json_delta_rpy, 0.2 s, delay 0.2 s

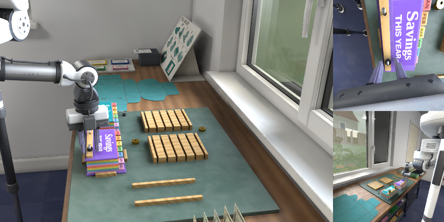R 476 -274 90, 0 0 -100, 98 18 0, 30. Base. Camera 521 -1247 627, 17 90 -40, 98 -17 2

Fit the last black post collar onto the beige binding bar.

{"arm": {"position": {"x": 0.3, "y": 0.7, "z": 14.6}}}
